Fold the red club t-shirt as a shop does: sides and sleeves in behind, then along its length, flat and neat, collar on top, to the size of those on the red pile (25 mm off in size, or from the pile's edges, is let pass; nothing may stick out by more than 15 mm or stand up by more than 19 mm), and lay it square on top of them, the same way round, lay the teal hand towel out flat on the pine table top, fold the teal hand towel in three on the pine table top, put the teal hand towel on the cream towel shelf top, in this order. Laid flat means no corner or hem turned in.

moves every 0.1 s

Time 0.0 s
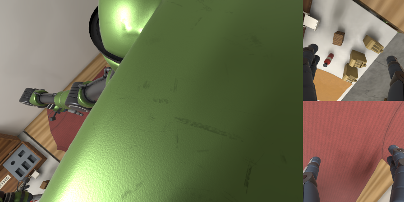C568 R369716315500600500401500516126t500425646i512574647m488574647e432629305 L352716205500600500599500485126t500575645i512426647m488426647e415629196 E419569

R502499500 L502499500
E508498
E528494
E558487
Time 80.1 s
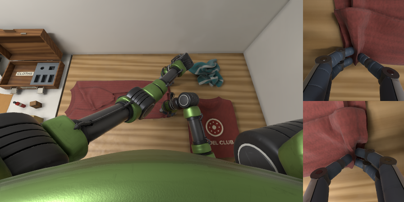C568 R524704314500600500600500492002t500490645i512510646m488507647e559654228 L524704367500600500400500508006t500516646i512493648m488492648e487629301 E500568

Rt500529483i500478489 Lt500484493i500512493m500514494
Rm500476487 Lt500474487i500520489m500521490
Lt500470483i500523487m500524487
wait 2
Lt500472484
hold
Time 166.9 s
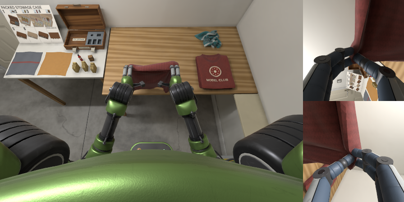C568 R528654359499526597500403526000t500493645i512506646m488507647e562655237 L471654358499526597501597474000t500508644i512493647m488494647e439655236 E500568

hold
hold
hold
hold
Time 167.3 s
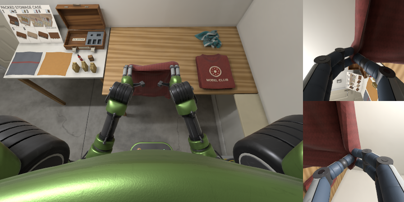C568 R528654359499526597500403526000t500493645i512506646m488507647e561655237 L471654358499526597501597474000t500508644i512493647m488494647e438655235 E500568

hold
hold
hold
hold
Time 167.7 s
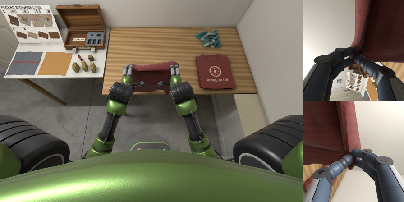C568 R528654359499526597500403526000t500493645i512506646m488507647e561655237 L471654358499526597501597474000t500508644i512493647m488494647e439655236 E500568

hold
hold
hold
hold
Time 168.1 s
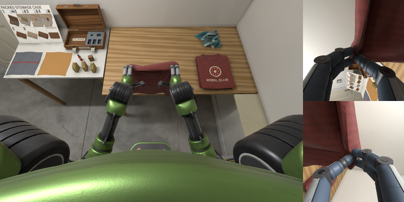C568 R528654359499526597500403526000t500493645i512506646m488507647e561655237 L471654358499526597501597474000t500508644i512493647m488494647e438655236 E500568

hold
hold
hold
hold
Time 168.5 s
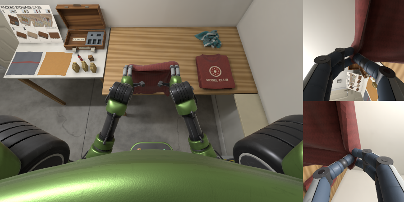C568 R528654359499526597500403526000t500493645i512506646m488507647e561655237 L471654358499526597501597474000t500508644i512493647m488494647e439655236 E500568

hold
hold
hold
hold
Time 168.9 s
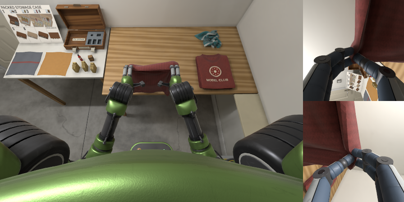C568 R528654359499526597500403526000t500493645i512506646m488507647e561655237 L471654358499526597501597474000t500508644i512493647m488494647e439655236 E500568

hold
hold
hold
hold
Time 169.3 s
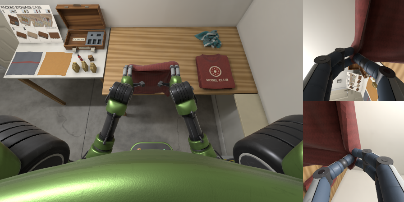C568 R528654359499526597500403526000t500493645i512506646m488507647e561655237 L471654358499526597501597474000t500508644i512493647m488494647e439655236 E500568

R500500495 L500499495
R500500492 L500500491
R500501487 L500501486
R500503483 L500503483
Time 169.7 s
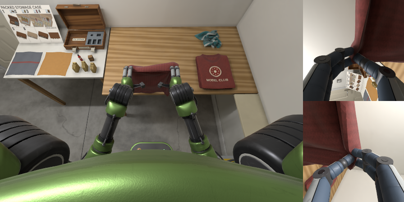C568 R528654357499526597500403526000t500493645i512506646m488507647e562655235 L471654356499526597501597474000t500508644i512493647m488494647e437655234 E500568

R500506480 L500505480499500500500
R500507479499500500500 L500507480
R501509481 L500509482498500500500
R500510485498500500500 L499511485
